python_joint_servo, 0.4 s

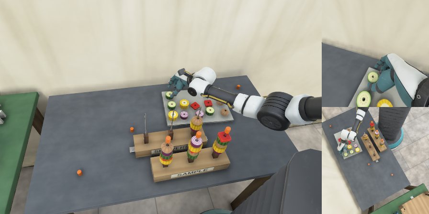R joints 29 17 48 9 -32 53, 618 -414 57, 39 33 -86, 64 -77 0, 35, tips 15 13 124, 15 81 125, 6 44 74, -10 41 66, -21 39 60. Torso joints 450. Base. Camera 327 265 791, 29 -58 -76, -87 -48 4
arm.servo_j([0.509, 0.295, 0.837, 0.151, -0.562, 0.929])
arm.gripper.move(0.035)
arm.move_thumb(0.015, 0.013, 0.124)
arm.move_index(0.015, 0.081, 0.125)
arm.move_middle(0.006, 0.044, 0.074)
arm.move_ring(-0.010, 0.041, 0.066)
arm.move_little(-0.021, 0.039, 0.060)
torso.move(0.450)
base.move(0.000, 0.000, 0.000)

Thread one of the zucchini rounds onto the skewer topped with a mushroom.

arm.servo_j([0.541, 0.285, 0.720, 0.167, -0.470, 0.901])
arm.move_thumb(0.015, 0.012, 0.124)
arm.move_index(0.014, 0.081, 0.125)
